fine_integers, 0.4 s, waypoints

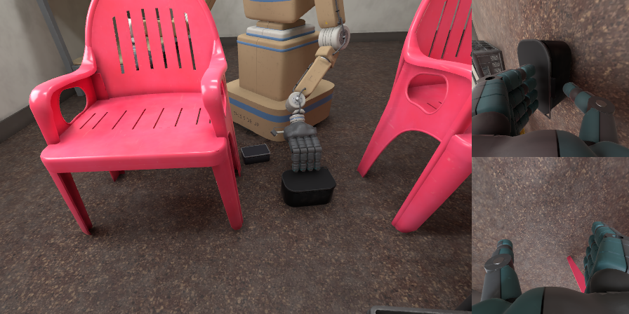R 661 -242 301, 0 0 -100, 0 100 0, 156, tips 0 -96 181, 43 93 184, 14 93 184, -14 93 184, -43 93 184. L 384 491 96, 40 56 -72, -41 -60 -69, 55, tips 0 41 180, 43 -40 184, 14 -40 184, -14 -40 184, -43 -40 184. Camera 1092 953 743, -50 -63 -59, -76 65 -4
66130,-24191,30139,15,-31376,66,15640,0,-9583,18063,4273,9287,18367,1425,9287,18367,-1424,9287,18367,-4273,9287,18367,38420,49117,9555,-22918,7186,-3028,5504,0,4094,18037,4273,-3989,18357,1424,-3989,18357,-1425,-3989,18357,-4273,-3989,18357

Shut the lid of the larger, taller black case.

66088,-24223,30205,10,-31377,71,15640,0,-9581,18064,4273,9284,18368,1424,9284,18368,-1424,9284,18368,-4273,9284,18368,37583,47898,16509,-24224,7861,-3411,9079,0,5994,18037,4273,-5689,18356,1424,-5689,18356,-1424,-5689,18356,-4273,-5689,18356
